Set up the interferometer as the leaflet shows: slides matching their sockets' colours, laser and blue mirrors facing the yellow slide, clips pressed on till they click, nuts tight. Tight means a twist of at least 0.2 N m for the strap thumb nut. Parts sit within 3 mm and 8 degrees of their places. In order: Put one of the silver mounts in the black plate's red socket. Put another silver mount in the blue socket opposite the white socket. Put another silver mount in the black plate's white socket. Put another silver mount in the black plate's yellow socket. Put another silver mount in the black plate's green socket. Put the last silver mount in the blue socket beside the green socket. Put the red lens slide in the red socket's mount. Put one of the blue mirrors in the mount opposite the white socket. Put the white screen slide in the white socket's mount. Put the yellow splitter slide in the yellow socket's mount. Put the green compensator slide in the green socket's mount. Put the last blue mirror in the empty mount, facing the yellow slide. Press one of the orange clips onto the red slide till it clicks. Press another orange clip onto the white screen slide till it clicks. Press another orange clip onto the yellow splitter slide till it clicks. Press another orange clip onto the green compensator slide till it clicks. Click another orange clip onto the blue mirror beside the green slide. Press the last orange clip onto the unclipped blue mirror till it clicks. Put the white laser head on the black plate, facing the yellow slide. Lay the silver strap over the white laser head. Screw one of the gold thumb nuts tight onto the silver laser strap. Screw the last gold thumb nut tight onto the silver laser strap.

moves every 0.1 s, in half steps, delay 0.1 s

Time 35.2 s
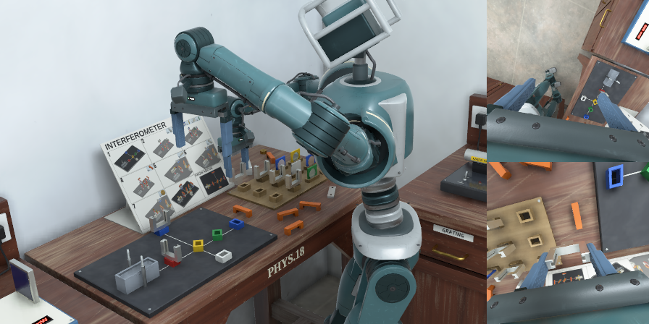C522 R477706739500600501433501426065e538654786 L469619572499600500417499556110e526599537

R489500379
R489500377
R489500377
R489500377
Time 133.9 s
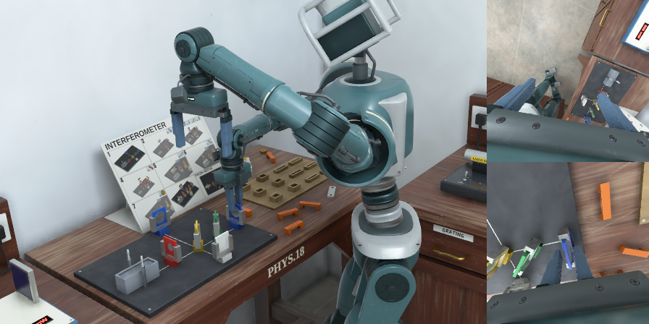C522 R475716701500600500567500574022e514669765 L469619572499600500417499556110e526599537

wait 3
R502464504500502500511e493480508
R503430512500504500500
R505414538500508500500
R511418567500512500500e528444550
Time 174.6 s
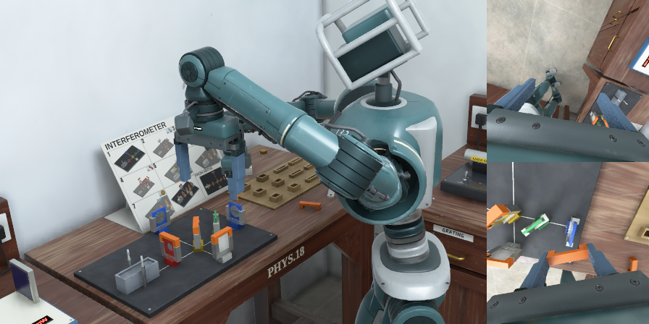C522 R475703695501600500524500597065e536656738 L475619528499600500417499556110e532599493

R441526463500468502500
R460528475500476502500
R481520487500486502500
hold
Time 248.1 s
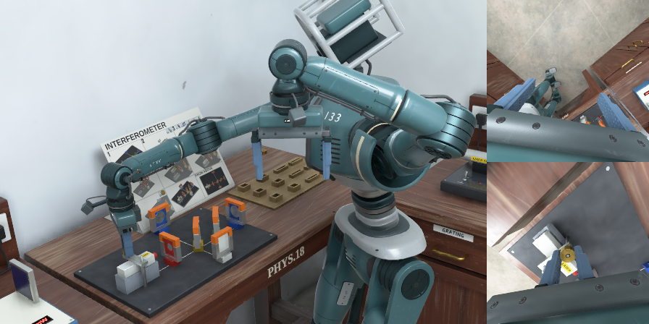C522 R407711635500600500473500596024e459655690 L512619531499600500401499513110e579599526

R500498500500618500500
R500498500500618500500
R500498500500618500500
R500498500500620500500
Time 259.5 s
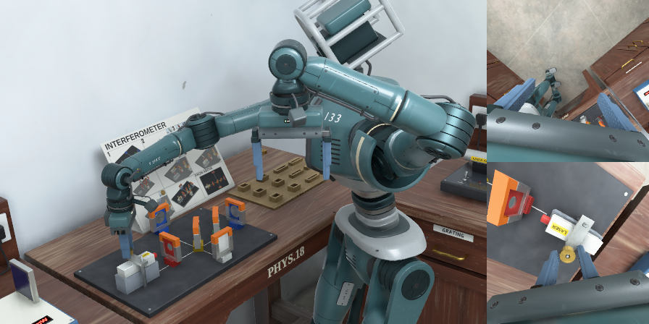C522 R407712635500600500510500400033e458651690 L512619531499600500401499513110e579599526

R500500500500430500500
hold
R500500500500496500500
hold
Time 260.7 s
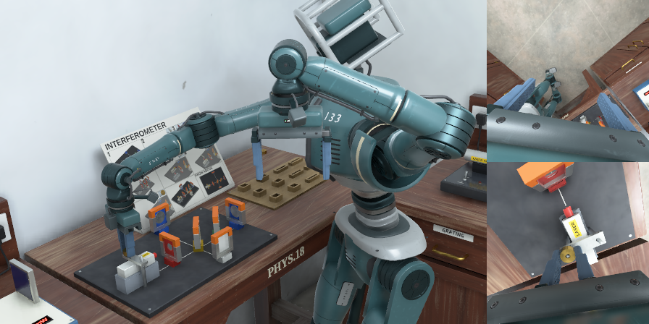C522 R407712635500600500557500418024e458651691 L512619532499600500401499513110e579599526

R500500500500614500500
R500500500500618500500
R500500500500620500500
R500500500500620500500e504510500
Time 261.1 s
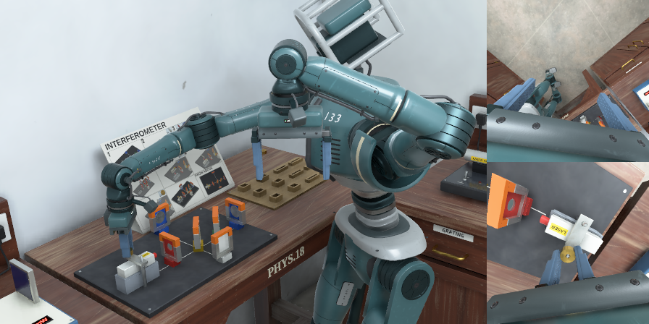C522 R407712635500600500483500401024e458651690 L512619531499600500401499513110e579599526

R500500500500618500500
R500498500500618500500
R500498500500620500500
R500498500500620500500
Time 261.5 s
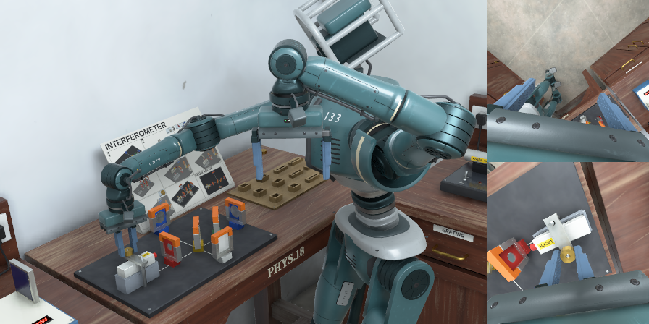C522 R407712635500600500413500451024e458653690 L512619531499600500401499513110e579599526

R500498500500620500500
R500498500500620500500
R500498500500620500500
R500498500500618500500
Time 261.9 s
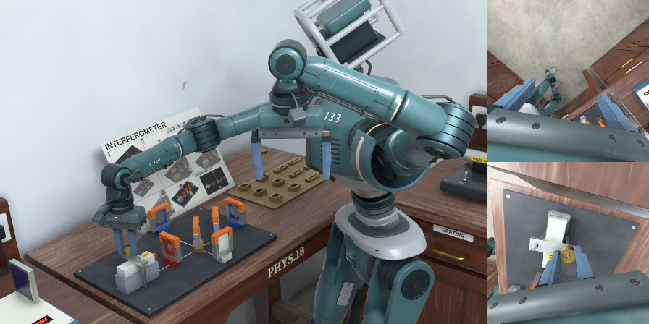C522 R407712635500600500408500538024e458654690 L512619531499600500401499513110e579599526

R500498500500618500500
R500498500500620500500
R500498500500620500500
R500498500500618500500
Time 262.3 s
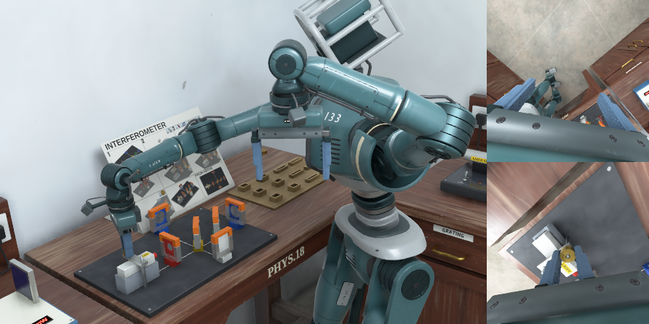C522 R407712635500600500472500596024e459655690 L512619531499600500401499513110e579599526

R500498500500618500500e504512498
R500498500500620500500
R500498500500620500500
R500498500500620500500
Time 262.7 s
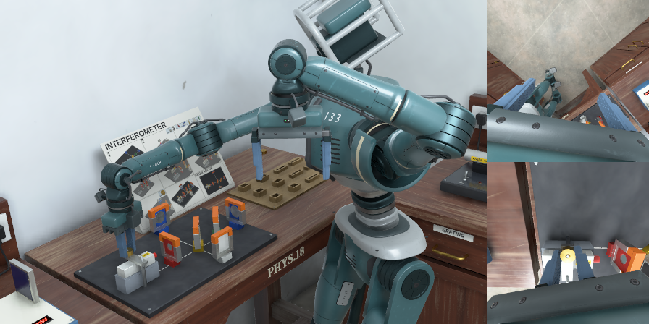C522 R407712635500600499557500582024e459657689 L512619531499600500401499513110e579599526

R500498500500618500500
R498498500500618500500
R498496500500620500500
R498496500500612500500
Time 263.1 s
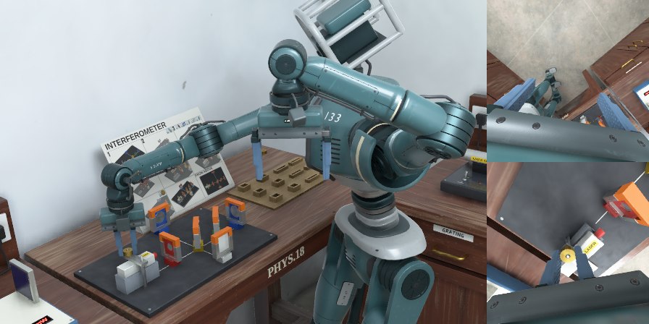C522 R407712635500600500600500507024e460658689 L512619532499600500401499513110e579599526

R498496500500570500500
hold
R498496500500504500500
hold
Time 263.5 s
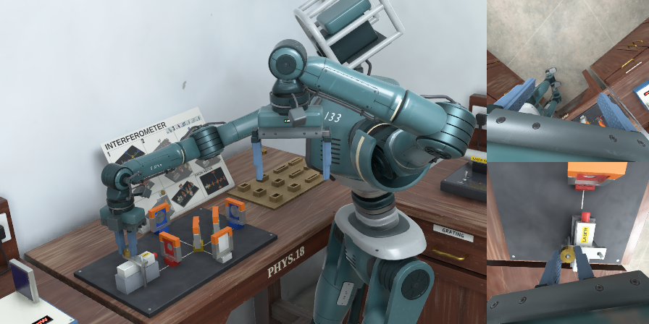C522 R407712635500600500589500455024e460659689 L512619531499600500401499513110e579599526

hold
R498496500500498500510
R498496500500498500509
hold
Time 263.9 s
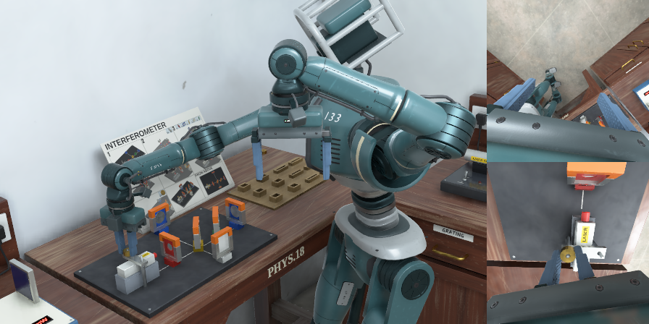C522 R406712635500600500589500455030e460659689 L512619531499600500401499513110e579599526

hold
R502502500500492500500
R500502500500450500500
R500502502500406500500
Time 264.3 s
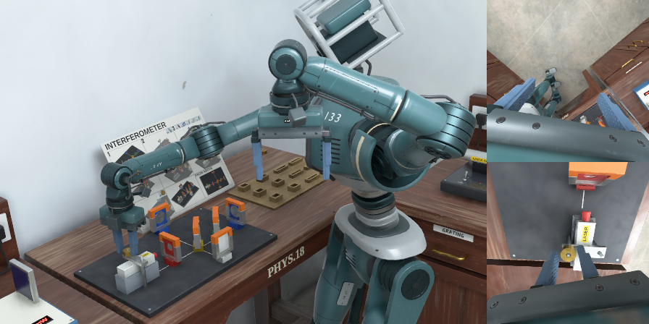C522 R407712635500600500590500457033e460659689 L512619531499600500401499513110e579599526

R500498500500386500500
R500500500500382500500
R500500500500380500500
R500500502500380500500
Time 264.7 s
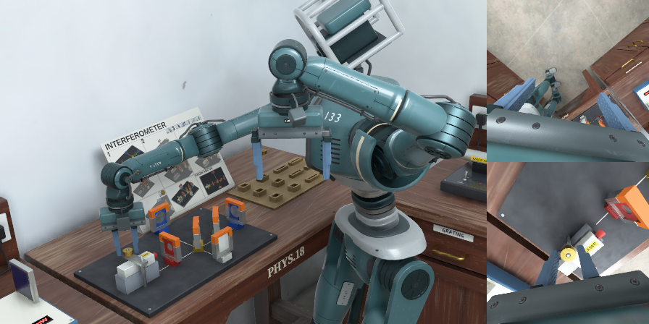C522 R407712635500600499594500533033e459657689 L512619532499600500401499513110e579599526

R500500500500380500500
R500500500500380500500
R500500500500382500500
R500500500500382502500
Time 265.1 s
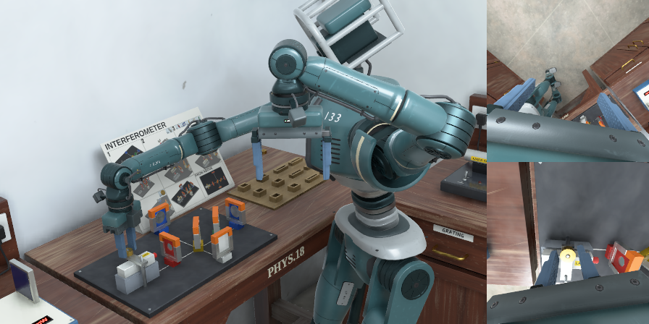C522 R407712635500600500532500595033e459656689 L512619532499600500401499513110e579599526

R500500500500380500500
R500500500500380500500
R500500498500382500500e502502500
R500500500500382500500
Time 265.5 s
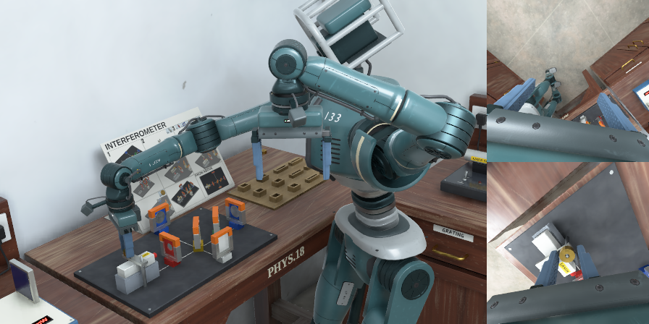C522 R407712635500600500447500585033e458654690 L512619532499600500401499513110e579599526

R502500500500380500500
R500500500500380500500
R500500500500380500500
R500500500500382500500
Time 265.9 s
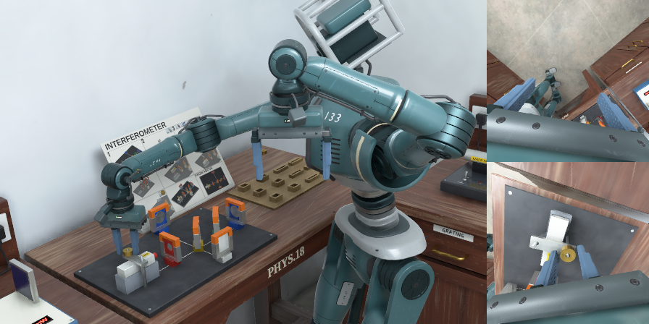C522 R407712635500600500401500511033e458654690 L512619532499600500401499513110e579599526

R500500500500382500500
R500500500500380500500
R500500500500380500500
R500500500500382500500
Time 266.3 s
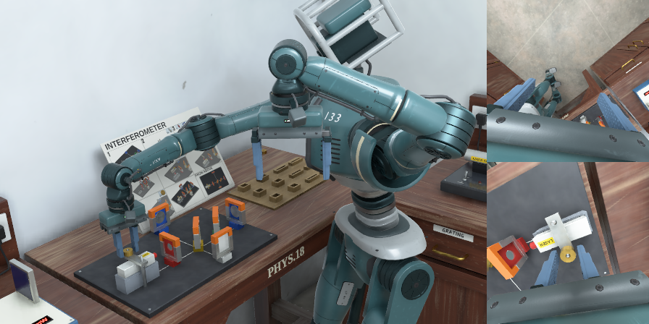C522 R407712635500600500429500429033e458652690 L512619531499600500401499513110e579599526

R500500500500382500500
R500500500500380500500
R500500502500380500500
R500500500500390500500
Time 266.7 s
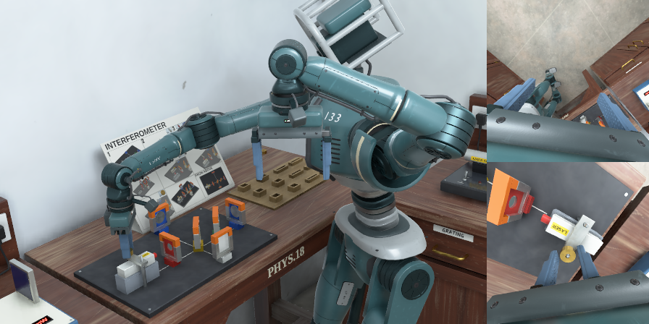C522 R407712635500600499511499401033e458651691 L512619531499600500401499513110e579599526

R500500500500430500500
hold
hold
hold
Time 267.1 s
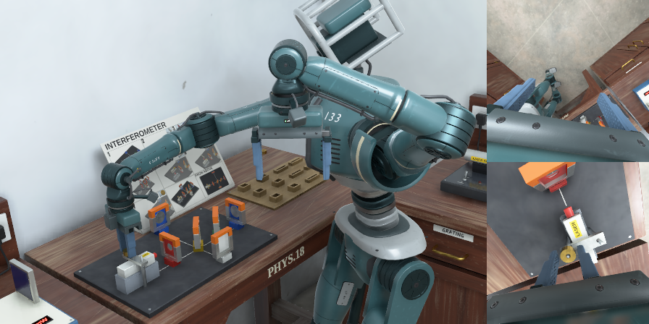C522 R407712635500600499560499420033e458651691 L512619531499600500401499513110e579599526

R500500500500500500467
hold
hold
hold
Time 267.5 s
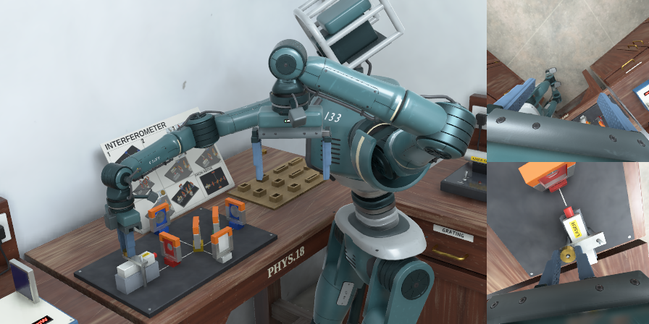C522 R407712635500600499560499420025e458651691 L512619531499600500401499513110e579599526

hold
hold
R498500500502526500500
R498500500502574500500
R498500500500608500500
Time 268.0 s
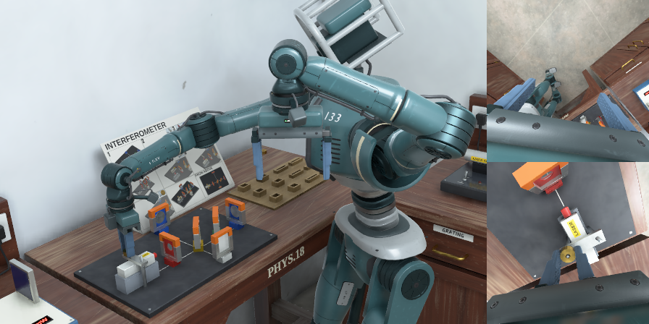C522 R407712635500600500547500412025e458651690 L512619532499600500401499513110e579599526

R498500500500618500500
R498500500500620500500
R498498500500620500500e502510500
R498498500500620500500
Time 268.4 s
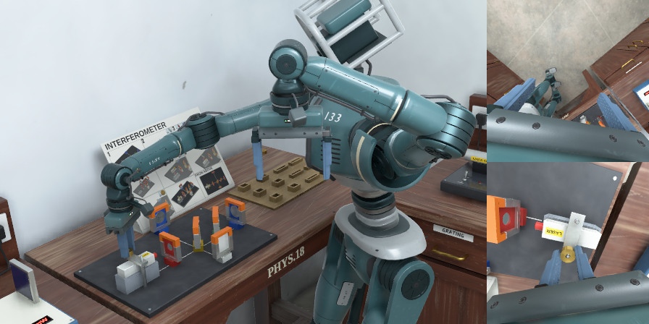C522 R407712635500600499462500407025e458651690 L512619531499600500401499513110e579599526

R498498502500620500500
R498498502500620500500
R498498502500620500500
R500498502500620500500
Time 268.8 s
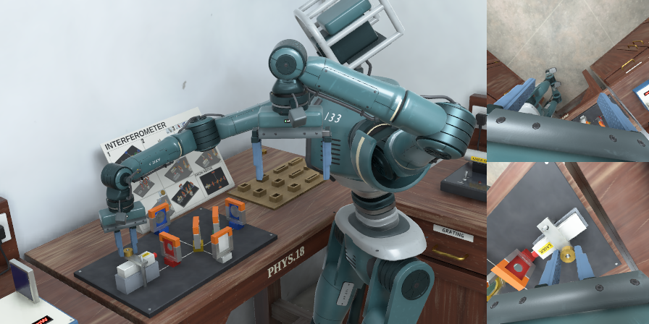C522 R407712635500600499404500472025e458653690 L512619531499600500401499513110e579599526

R500498502500620500500
R500498502500620500500
R500498502500620500500
R500498502500620500500
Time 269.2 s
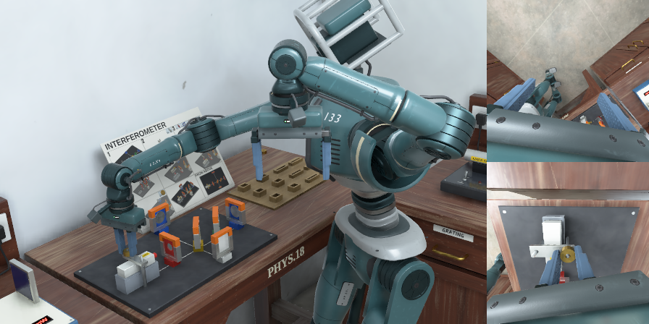C522 R407712635500600499418500557025e458654690 L512619531499600500401499513110e579599526

R500498502500618498500
R500498502500618498500
R500498500500620500500
R500498500500620500500
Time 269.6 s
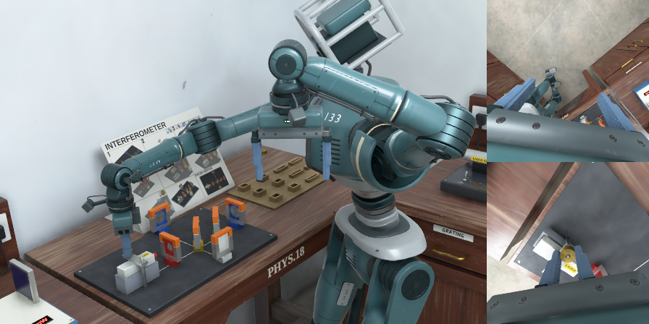C522 R407712635500600500493500600025e459655690 L512619531499600500401499513110e579599526

R500498500500620500500
R500498500500620500500e504512496
R500498500500618500500
R500498500500618500500
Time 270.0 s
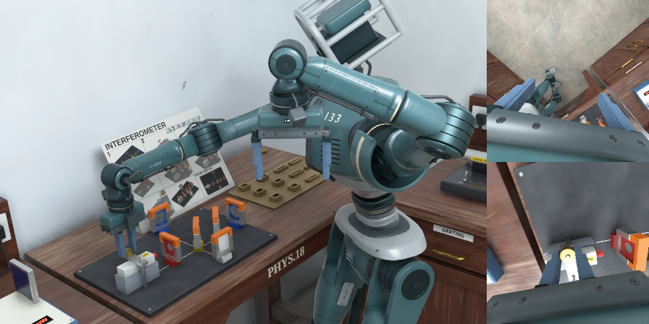C522 R407712635500600500574500567025e459657689 L512619531499600500401499513110e579599526

R500496500500620500500
R500496500500620500500
R498496500500620500500
R498496500500592500500
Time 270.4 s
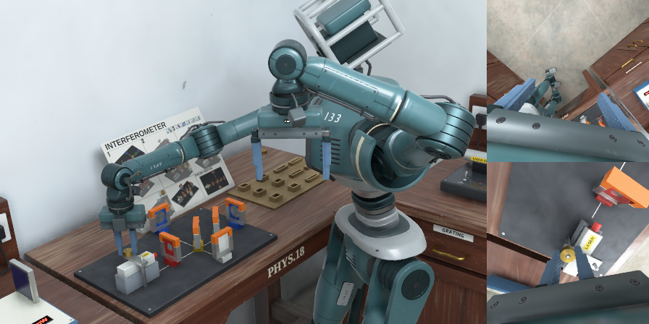C522 R407712635500600500600500496025e460659689 L512619531499600500401499513110e579599526

R498496500500544500500
R498496500500512500500
hold
hold
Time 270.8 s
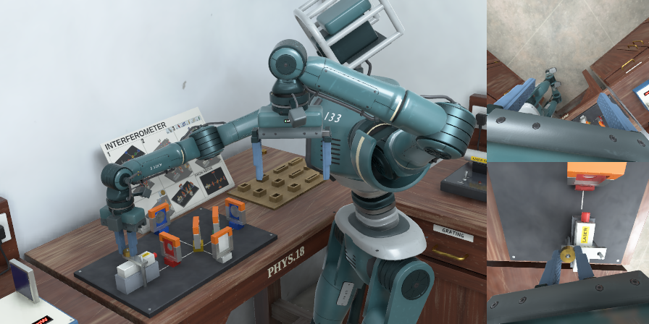C522 R407712635500600500589500455025e460659689 L512619531499600500401499513110e579599526

R498496500500500500510
R498496500500500500508
hold
R502502500500498500500
R502502500500474500500
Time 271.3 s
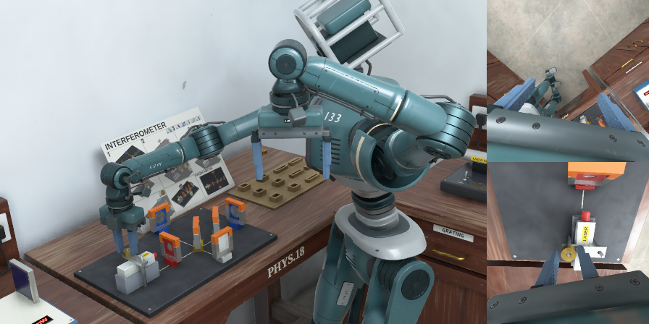C522 R406711635500600500589500454033e460659688 L512619532499600500401499513110e579599526

R500502500500434500500
R500500500500406500500
R500500500500396500500
R500500500500394500500
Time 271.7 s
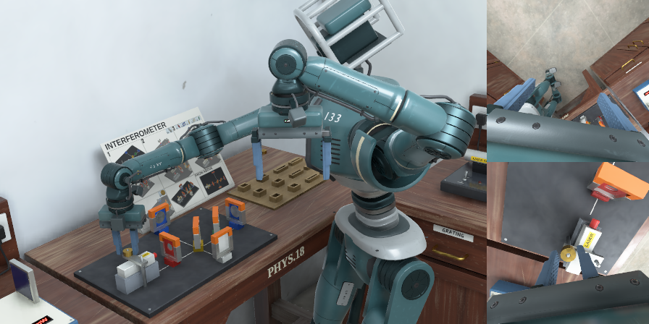C522 R407712635500600500600500495033e460658689 L512619531499600500401499513110e579599526

R500500500500394500500
R500498500500394500500
R500498500500396500500
R500500500500396500500
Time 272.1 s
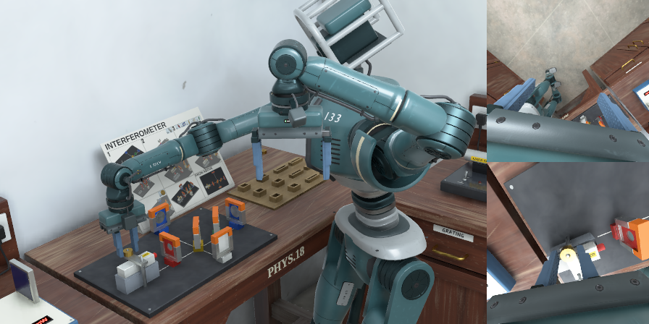C522 R407712635500600500573500568033e459656689 L512619531499600500401499513110e579599526

R502502500500394500500
R500500500500394500500
R500498500500394500500
R500498500500418500500
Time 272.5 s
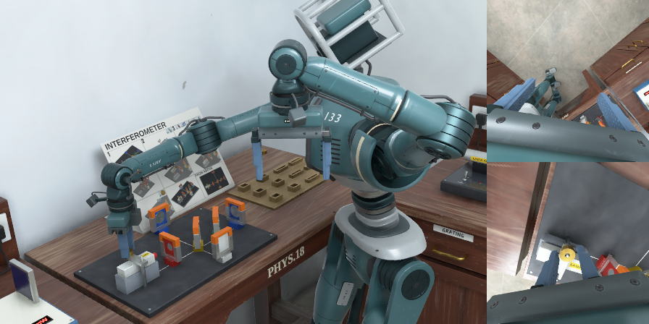C522 R407712635500600500503500600033e459655690 L512619531499600500401499513110e579599526

R500500500500462500500
R500500500500490500500
hold
hold
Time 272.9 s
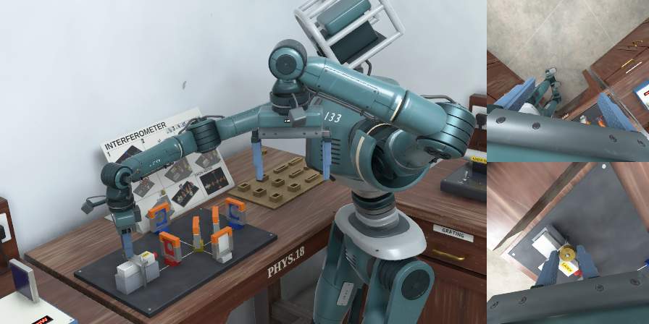C522 R407711635500600500467500594033e458654690 L512619531499600500401499513110e579599526

R500500500500502500467
hold
hold
hold
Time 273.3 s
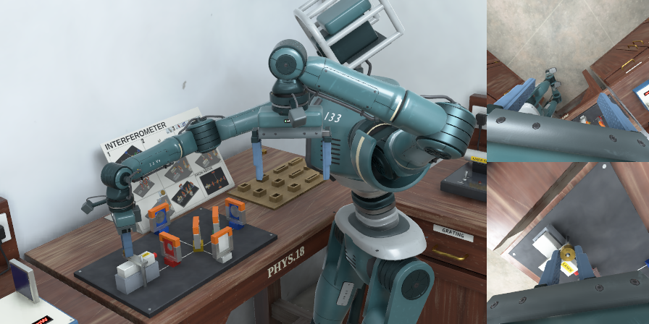C522 R407711635500600500467500594025e458654690 L512619531499600500401499513110e579599526

R500500500500526500500
R500502500500570500500
R500502500500602500500e504512498
R500502500500612500500
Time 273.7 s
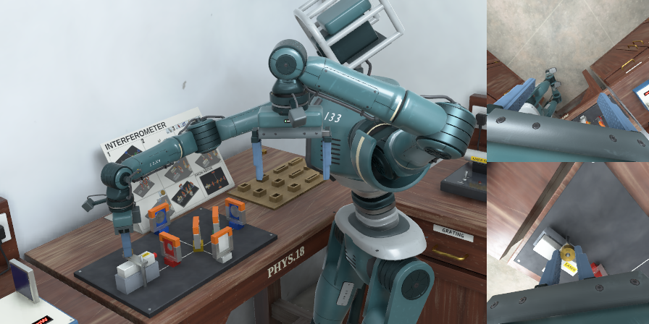C522 R407711635500600500491500600025e458655690 L512619531499600500401499513110e579599526

R500502500500612500500
R500502500500612500500
R500500500500612500500
R500500500500612500500
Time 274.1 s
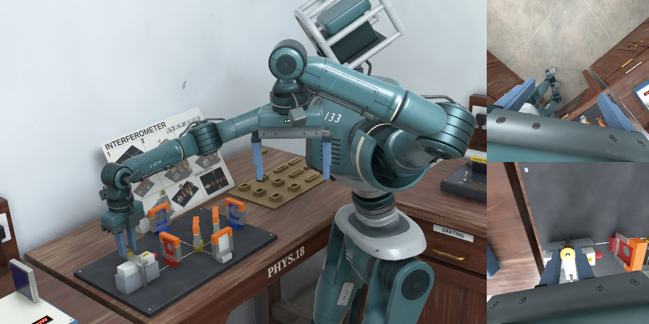C522 R407711635500600500568500573025e459657689 L512619531499600500401499513110e579599526

R500500500500614500500
R500500500500614500500
R500500500500588500500
R500500500500542500500
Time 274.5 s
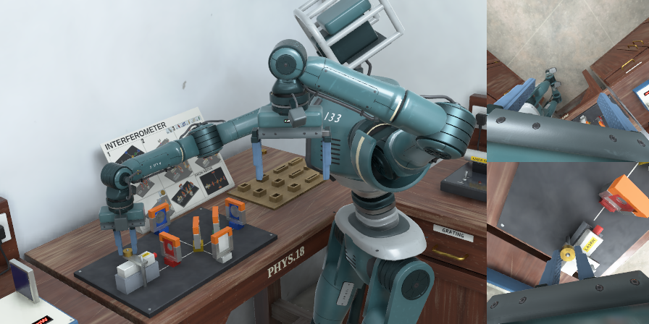C522 R407712635500600500600500498025e459658689 L512619531499600500401499513110e579599526

hold
R500500500500502500500
hold
hold
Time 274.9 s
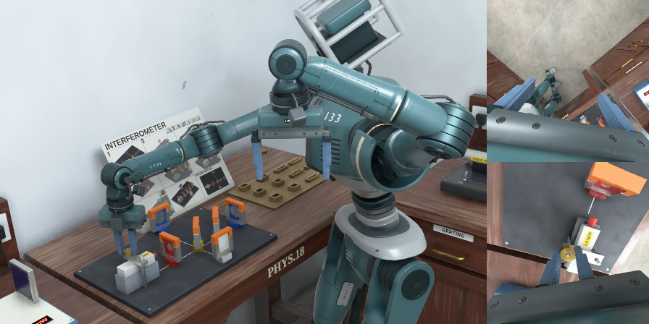C522 R407712635500600500598500479025e460658689 L512619531499600500401499513110e579599526

R500500500500500500517
hold
hold
hold
hold
